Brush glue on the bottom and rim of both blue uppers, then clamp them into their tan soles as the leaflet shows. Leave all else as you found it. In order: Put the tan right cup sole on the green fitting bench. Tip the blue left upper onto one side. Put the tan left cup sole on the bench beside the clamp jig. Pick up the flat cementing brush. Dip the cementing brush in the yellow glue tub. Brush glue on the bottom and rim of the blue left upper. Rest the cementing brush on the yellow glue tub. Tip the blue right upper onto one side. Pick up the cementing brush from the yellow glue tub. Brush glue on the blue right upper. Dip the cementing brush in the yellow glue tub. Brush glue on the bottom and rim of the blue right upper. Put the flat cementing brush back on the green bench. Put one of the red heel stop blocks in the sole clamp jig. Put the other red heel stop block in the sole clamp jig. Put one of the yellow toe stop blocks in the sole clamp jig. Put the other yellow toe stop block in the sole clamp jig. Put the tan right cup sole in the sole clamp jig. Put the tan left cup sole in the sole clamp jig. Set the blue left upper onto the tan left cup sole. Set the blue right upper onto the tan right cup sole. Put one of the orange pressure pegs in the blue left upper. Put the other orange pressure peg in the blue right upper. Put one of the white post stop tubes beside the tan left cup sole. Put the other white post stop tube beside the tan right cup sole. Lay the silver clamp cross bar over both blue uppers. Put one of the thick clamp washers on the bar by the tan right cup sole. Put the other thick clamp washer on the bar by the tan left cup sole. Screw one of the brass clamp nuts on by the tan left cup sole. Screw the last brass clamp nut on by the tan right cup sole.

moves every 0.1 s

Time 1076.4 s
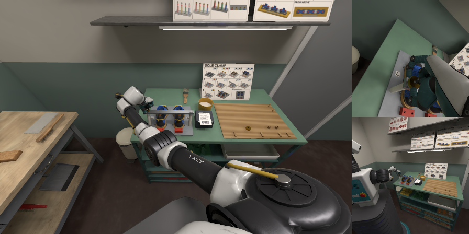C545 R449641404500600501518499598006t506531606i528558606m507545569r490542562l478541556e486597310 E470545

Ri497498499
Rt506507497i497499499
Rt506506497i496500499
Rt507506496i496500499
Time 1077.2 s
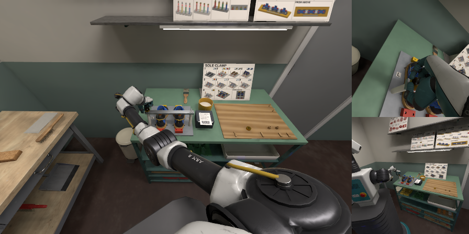C545 R449641404500600501518499598000t519536603i520558606m507545569r490542562l478541556e486597309 E470545

Rt501492502i498508502
Rt500490502i498511502
Ri498511502
Rt496496501i502506501
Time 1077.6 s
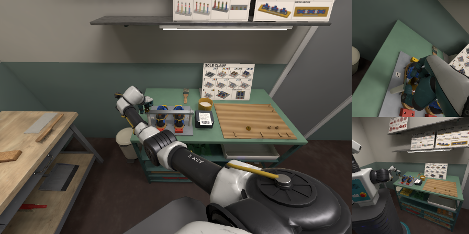C545 R450641404501600501518499598013t520528605i518568607m507545569r490542562l478541556e486597309 E470545

Rt490499501i508501501
Rt485502500i512497500
Rt486503500i511495500
Rt493505499i505494499
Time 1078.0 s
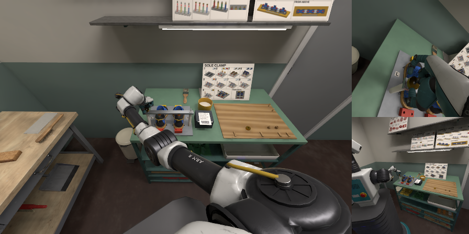C545 R449641404500600501518499598013t506528606i529567608m507545569r490542562l478541556e485597309 E470545

Rt501508499i499492499
R501499499t506511498i495491497
Rt507510499i495493498
Rt507509498
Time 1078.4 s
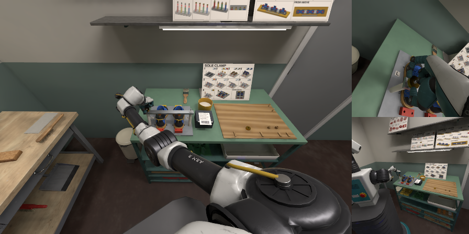C545 R449641404500600501518499598005t506531606i527558606m507545569r490542562l478541556e485597310 E470545

hold
Rt507507497i497499499
Rt507506496i496499499
Rt508506496i495499499
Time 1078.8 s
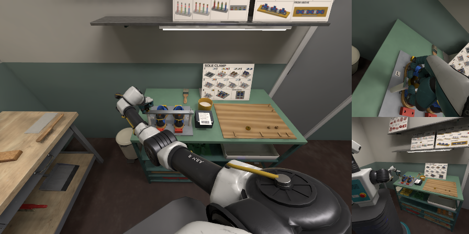C545 R449641404500600501518499598004t513533607i524559606m507545569r490542562l478541556e485597310 E470545

Rt506504496i496500499
Rt505504497i496500500
Rt504503498
Rt501493502i497507503
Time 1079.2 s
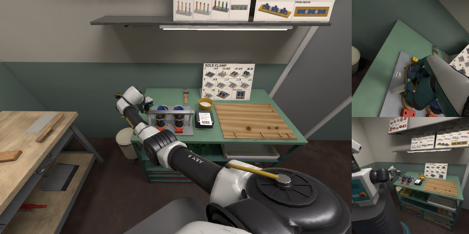C545 R449642404500600501518499598000t520537603i519558606m507545569r490542562l478541556e486597309 E470545

Rt500491502i498510502
Rt500490502i498512502
Rt498495501i500507501
Rt492498500i505503500
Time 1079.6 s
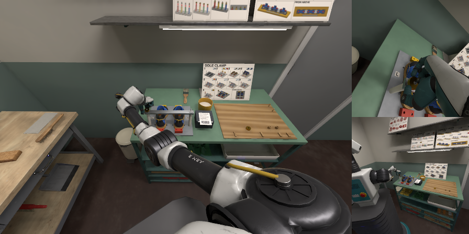C545 R450642404501600501518499598015t520527606i518570608m507545569r490542562l478541556e486597309 E470545

Rt487501500i511498500
Rt485503500i513495500
Rt490504500i508494500
Rt498507499i502493499
